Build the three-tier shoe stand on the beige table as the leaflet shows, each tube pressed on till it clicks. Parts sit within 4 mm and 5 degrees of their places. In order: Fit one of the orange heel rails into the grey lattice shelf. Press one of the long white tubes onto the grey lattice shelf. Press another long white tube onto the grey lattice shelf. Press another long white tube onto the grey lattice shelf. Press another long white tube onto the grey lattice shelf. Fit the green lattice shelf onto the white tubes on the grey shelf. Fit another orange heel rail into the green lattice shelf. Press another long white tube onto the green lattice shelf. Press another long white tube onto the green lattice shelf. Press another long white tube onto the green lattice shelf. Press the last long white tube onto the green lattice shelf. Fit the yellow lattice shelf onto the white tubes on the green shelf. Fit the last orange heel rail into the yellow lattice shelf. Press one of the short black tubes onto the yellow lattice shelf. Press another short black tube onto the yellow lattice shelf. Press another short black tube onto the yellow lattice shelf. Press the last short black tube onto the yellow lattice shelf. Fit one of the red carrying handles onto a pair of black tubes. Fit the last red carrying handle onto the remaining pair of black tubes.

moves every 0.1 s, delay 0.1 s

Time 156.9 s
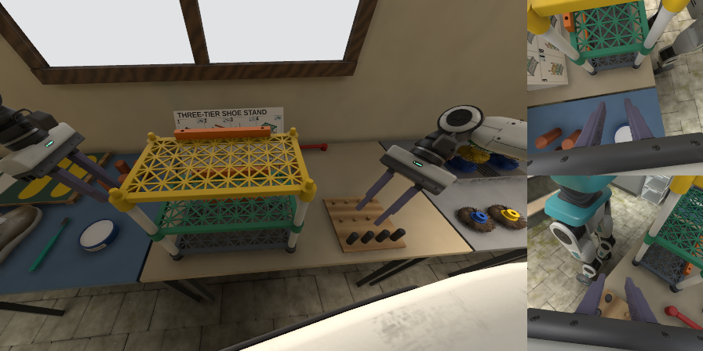C547 R566606307448577463442500582041e633537266 L398594319526596502507500400038e378551247 E485547

R504543499500499500500
R503540499
R501534499
R501520500
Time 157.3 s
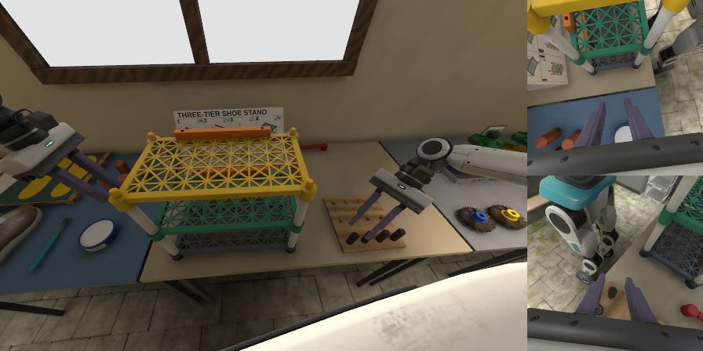C547 R568622306448576462442500581041e632539269 L398594319526596502507500400038e378551246 E485547

hold
hold
hold
R499512501
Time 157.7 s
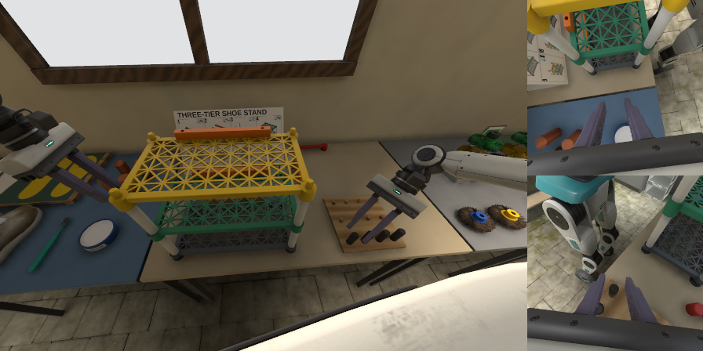C547 R568625306448577462442500581041e631540270 L398594319526596502507500400038e378551246 E485547

R499524501
R500528500
R500524500501501500500
R500514500
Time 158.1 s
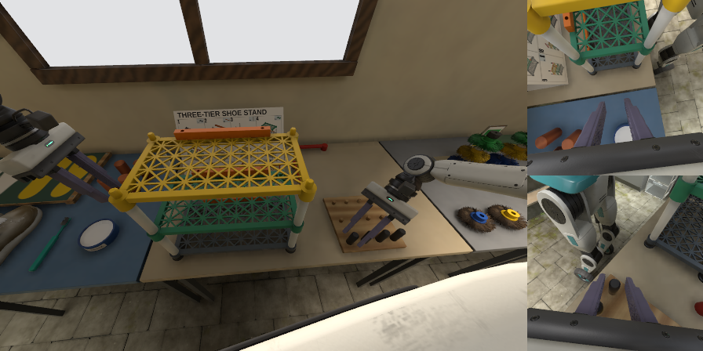C547 R568636306448577463442500582041e629543274 L398594319526596502507500400038e378551246 E485547

hold
hold
R500500500
R500500500500500500460
hold
